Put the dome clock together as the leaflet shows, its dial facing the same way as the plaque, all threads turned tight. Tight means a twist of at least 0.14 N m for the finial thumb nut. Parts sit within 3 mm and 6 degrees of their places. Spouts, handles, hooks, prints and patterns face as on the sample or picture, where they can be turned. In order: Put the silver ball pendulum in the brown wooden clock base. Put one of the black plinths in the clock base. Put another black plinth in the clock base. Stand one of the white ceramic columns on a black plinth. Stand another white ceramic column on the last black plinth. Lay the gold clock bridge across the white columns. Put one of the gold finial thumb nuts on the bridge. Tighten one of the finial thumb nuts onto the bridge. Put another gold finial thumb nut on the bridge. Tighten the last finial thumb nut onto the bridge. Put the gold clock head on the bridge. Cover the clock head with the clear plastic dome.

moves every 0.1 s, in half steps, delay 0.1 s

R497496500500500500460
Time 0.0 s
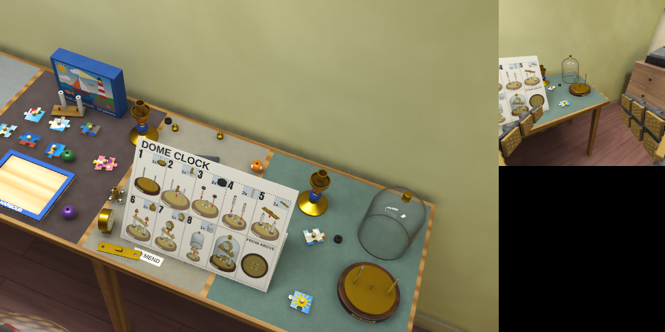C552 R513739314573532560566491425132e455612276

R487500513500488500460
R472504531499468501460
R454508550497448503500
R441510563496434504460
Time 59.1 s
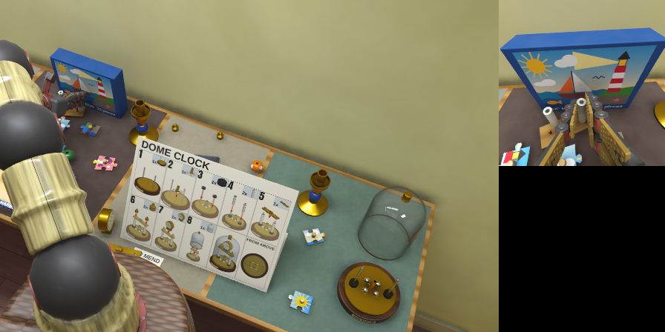C552 R391789531528559576594500465014e402662423

R568442454500512500500
R582446446500516500500
R589448442500518500500
R590448440499518499500
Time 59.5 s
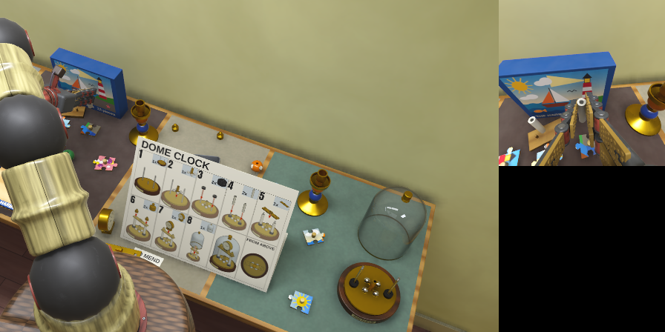C552 R403777523533559574591501458014e407647420

R590448440499518499500
R589448442500518497500
R589448442500518497500
R590450440500518500500
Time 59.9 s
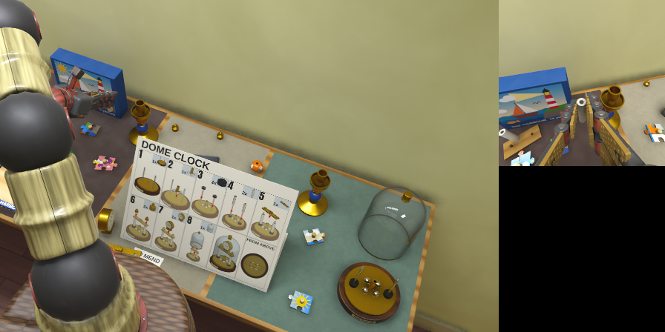C552 R422767511542559569585500448014e415633415

R590450440500518500500
R593452440499518499500
R592454442499518499500
R595458442499518499500
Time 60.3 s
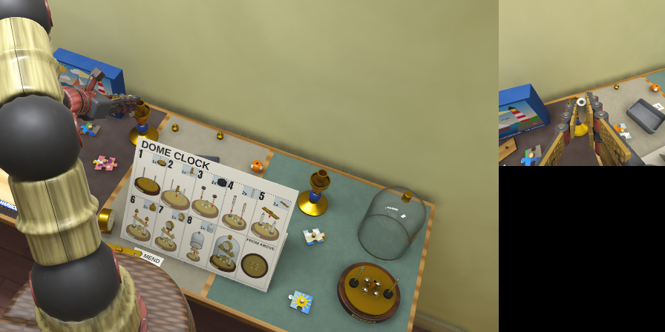C552 R440757499550559564579500438014e423621409

R595460442501518499500
R595462442501518499500
R597466442499518499500
R599470440499518499500
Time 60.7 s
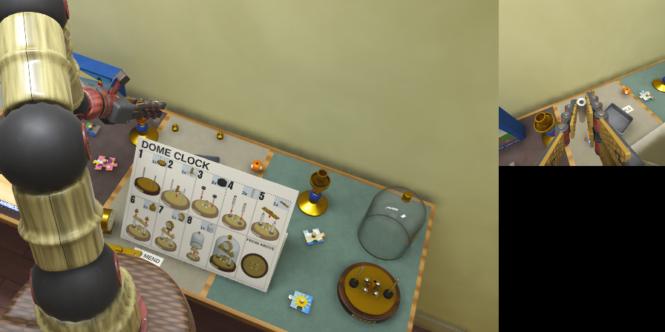C552 R459749487557559557571501429014e433612403

R600472442500518500500
R599474443501518499500
R599476443500518497500
R600478442499518499500
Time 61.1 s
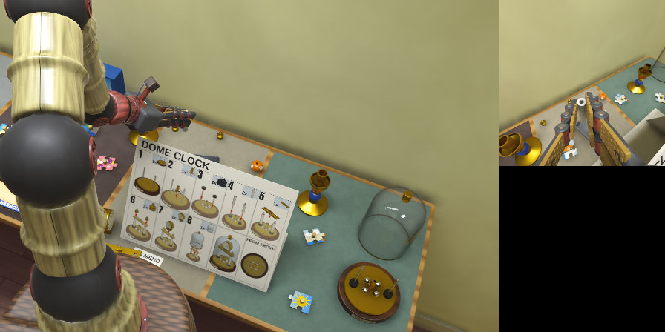C552 R480743475563559550562501421014e443606397

R600480442500518500500
R602480443500518500500
R600480444500518497500
R600480444500516497500
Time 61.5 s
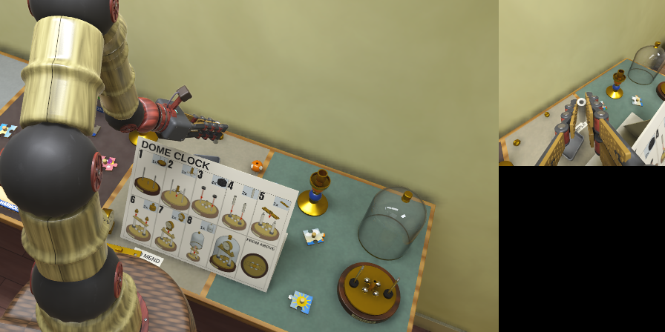C552 R501739464569559542552500414014e453601392

R599482443499516499500
R600482442500518500500
R600482442500518500500
R599482443500516500500
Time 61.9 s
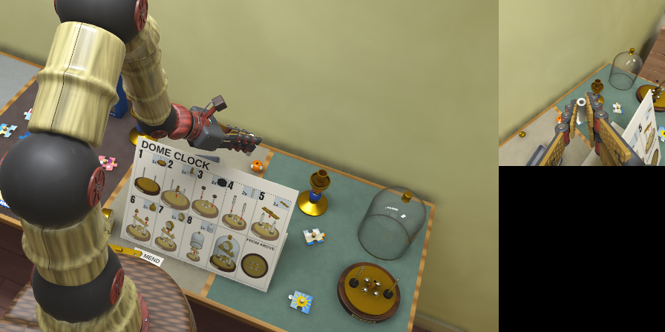C552 R522736452574559533541500409014e463598386

R597484442500516497500
R597490439500518497500
R596498437499518499500
R593504437500518500500
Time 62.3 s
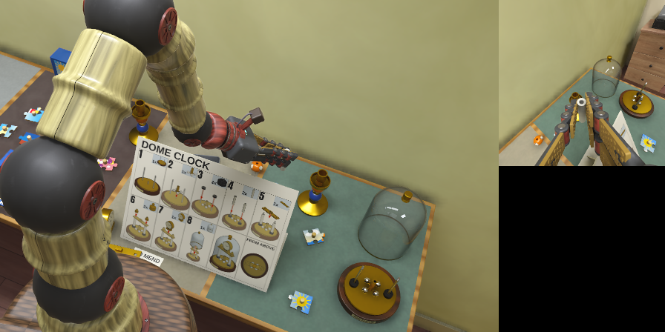C552 R543733440577559524530500405014e473597381

R590512435500518500500
R587520429499518499500
R583526428500518497500
R579532429501518499500
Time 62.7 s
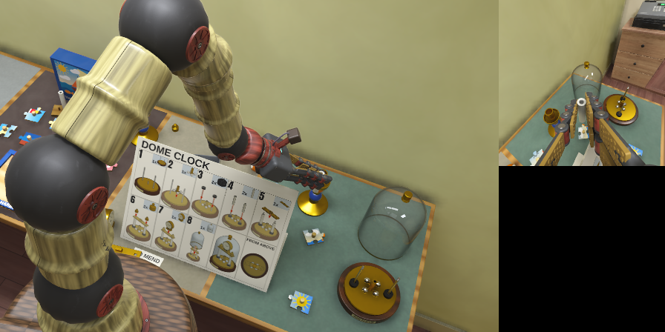C552 R563736426579559514518500402014e483600379

R573540426500518500500
R569546428499518499500
R566554428499518499500
R561558428499516499500
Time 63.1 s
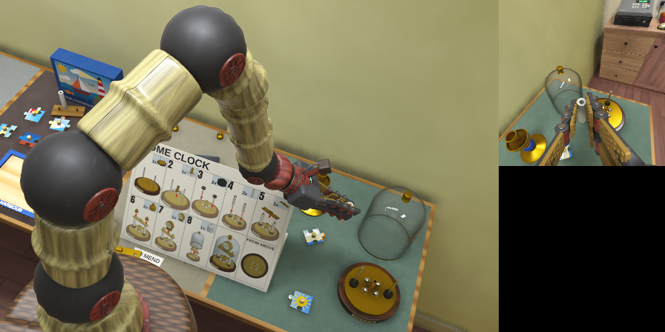C552 R579745411580559504505500400014e496607378

R555556430501514499500
R548552438501514499500
R531546457500510500500
R514536477
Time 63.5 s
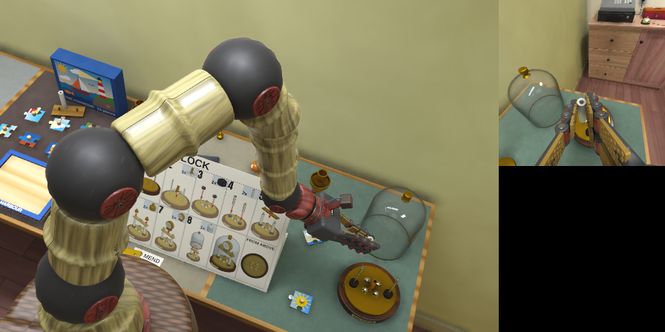C552 R592757397581559495494500400014e508617377

R503520492499502499500
hold
hold
hold
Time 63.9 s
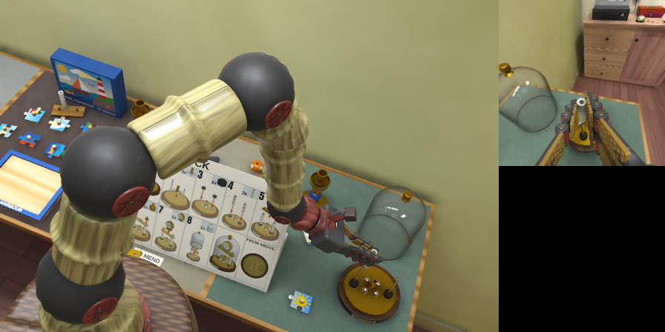C552 R594763394581559492491499400014e512622378

hold
hold
R497498500
R496498501
Re518494515
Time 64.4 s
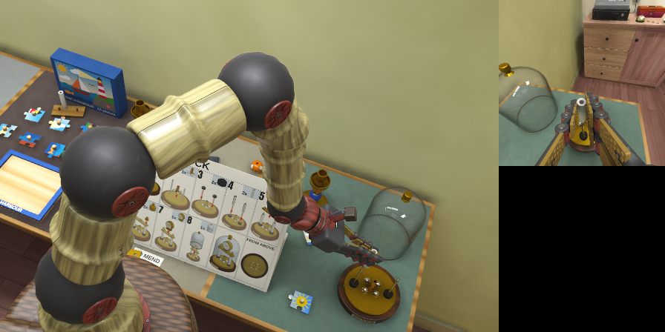C552 R594763394581559492491499400014e512622378

R496496499
hold
hold
R493500499
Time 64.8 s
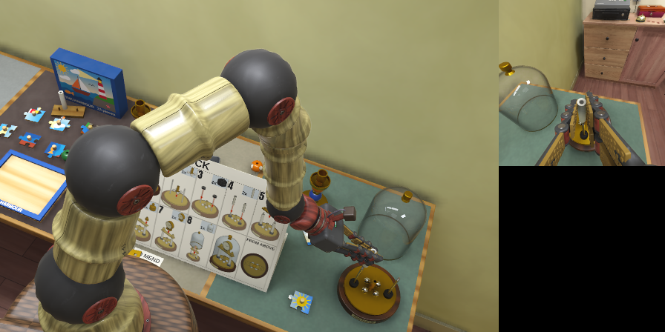C552 R594763394580559492491499400014e513622379

R489504497499500499500
R490508499
R496508499
R499510499
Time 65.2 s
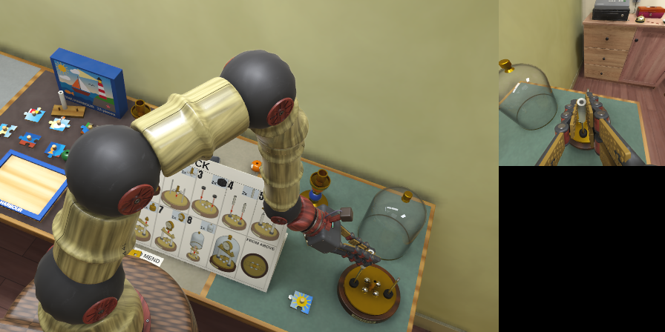C552 R592765394581558492491498400014e513623380

R497512497
R497514497
R499510499
hold
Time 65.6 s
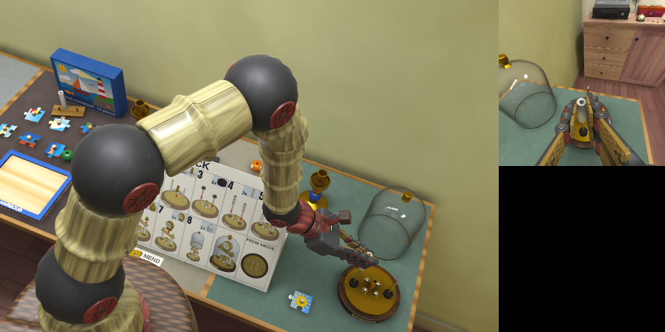C552 R593768394581558492491498400014e514626381

hold
R497496497
Re511502514
hold
hold
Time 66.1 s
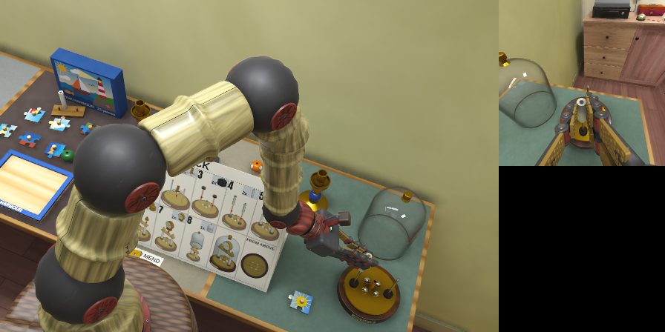C552 R593769394581558492491498400014e515627381

R497508500
R496524499
R496544499
R497556500
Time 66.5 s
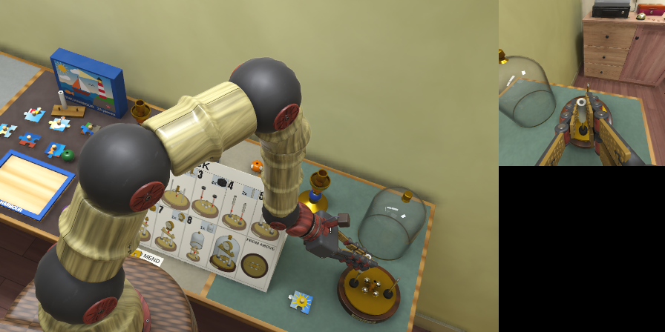C552 R593771394581558492491498400014e516629383

R497558500
R496552499
R496534499
R496518499
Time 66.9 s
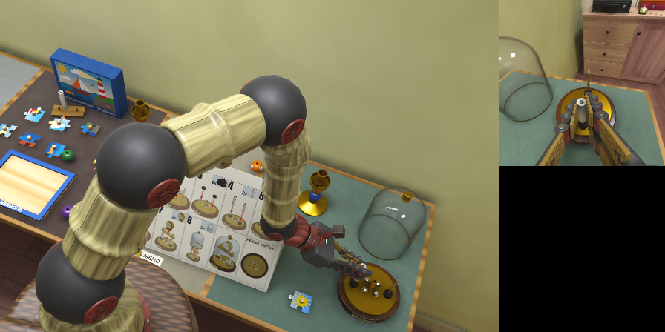C552 R593784394581558492491498400014e520640386

hold
R496498499
hold
hold
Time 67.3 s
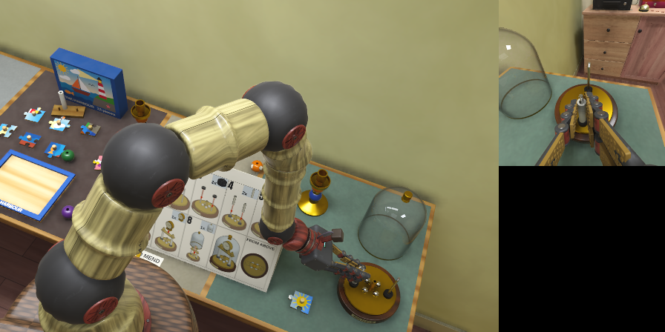C552 R593787394581558492491499400014e520643386

R497498500500500500514
hold
hold
hold
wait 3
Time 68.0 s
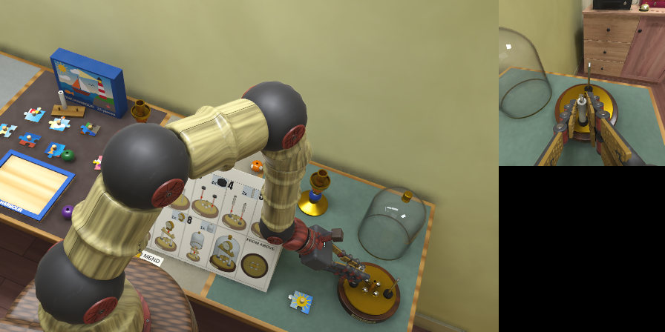C552 R592787394581558492491498400020e520643386

hold
hold
hold
R484468499
R470436502
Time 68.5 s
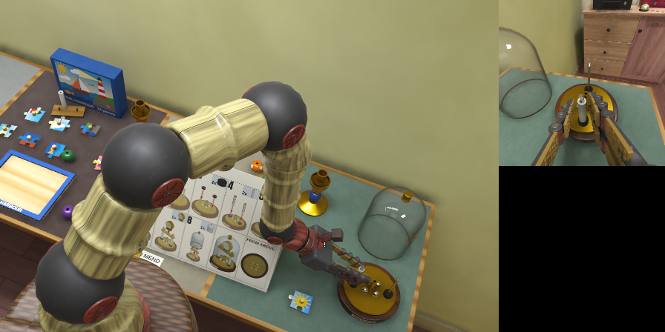C552 R592787394581558492491498400028e520643386

R458408503500496500500
R449398503500492500500
R449394506500488500500
R446396509500486500500
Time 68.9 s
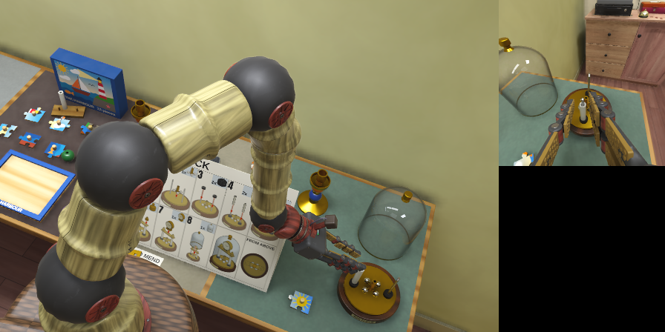C552 R585770395581558495494499400028e512627383

R442400516499486499500
R435404523499486499500
R427412531500484500500
R421420537500484500500
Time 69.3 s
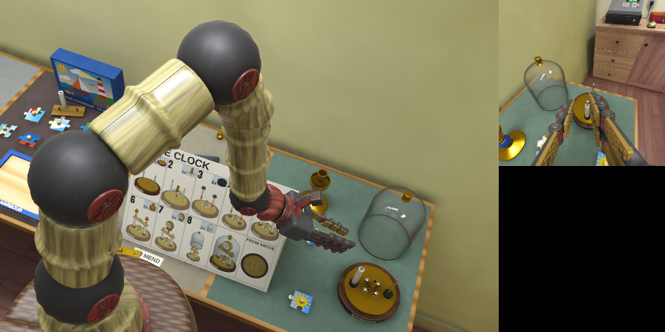C552 R573750399581558503505498400028e497608376

R415432543500484500500
R411444553500484500500
R407458557500484500500
R405468561500484500500
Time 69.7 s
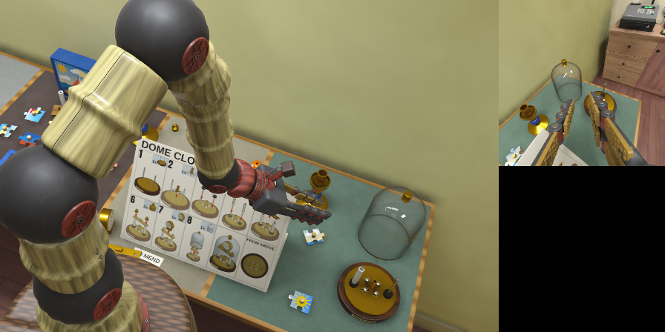C552 R555735408580558512517498401028e481595372

R404478565501486501500
R406486570501486501500
R406492570501486501500
R406494570500484500500
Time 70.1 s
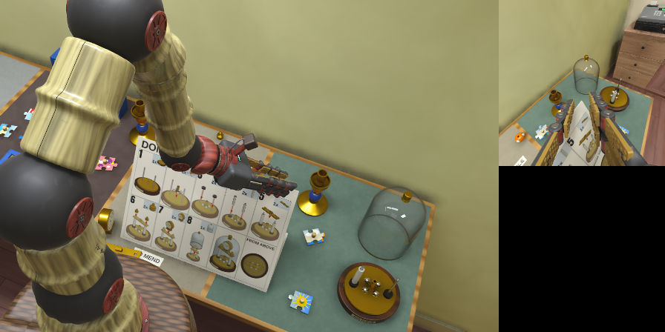C552 R535731422579558521526499404028e468592373

R406492570501484501500
R406494570501486501500
R406494570501486501500
R406496570501484501500
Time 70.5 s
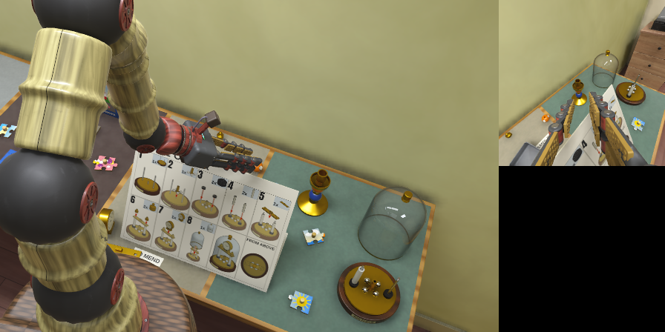C552 R515730436576558529536499407028e458592378

R407498568500484503500
R407500568499486501500
R404504568500486500500
R404508568501484501500
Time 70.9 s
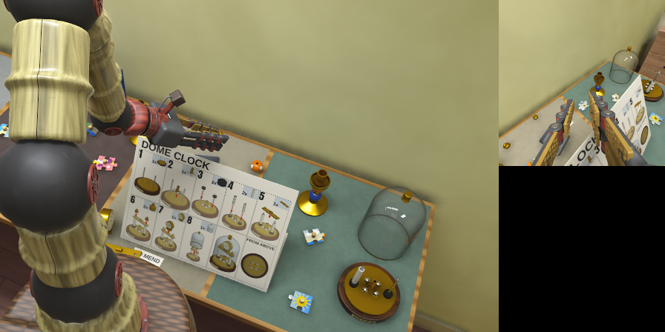C552 R495730451573558536545498411028e448593383

R407512565501484501500
R408516564501484501500
R407522563500484503500
R405526561500484503500
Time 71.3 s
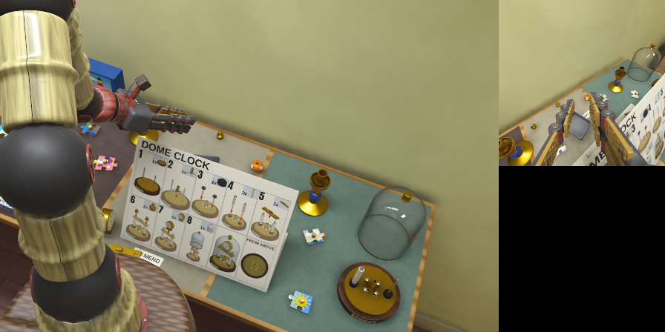C552 R475733466569558543554498416028e438598390

R407530560501486501500
R408532558501486501500
R410536557501484501500
R410538554501484501500
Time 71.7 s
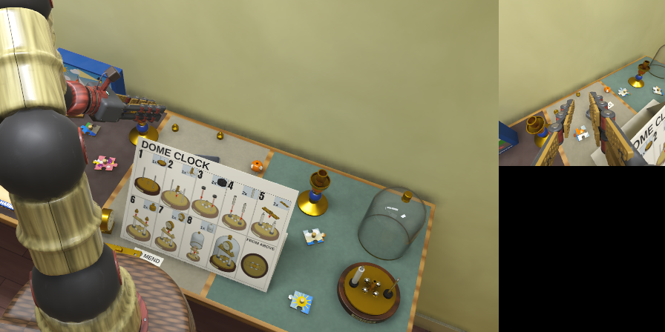C552 R455740479564558550562499422028e428605398

R410542554500484503500
R410542554500484503500
R410542554501484501500
R410540554501484501500
